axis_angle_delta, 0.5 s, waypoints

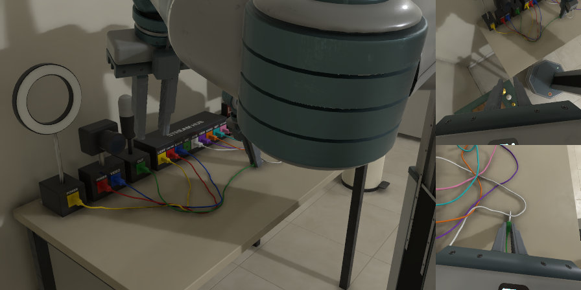R 282 -461 777, -27 -22 -94, -64 77 0, 13. L 507 193 1161, 16 -30 -94, -89 -46 0, 28. Base. Camera 397 848 1425, 1 -91 -41, -100 -1 0

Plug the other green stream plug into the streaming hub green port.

right position: 3.2 -0.3 5.7; rotation: 0.00 -0.01 1.00 16.6; gripper: 0.0
left position: 0.0 0.0 0.0
base: 0.0 0.0 0.0
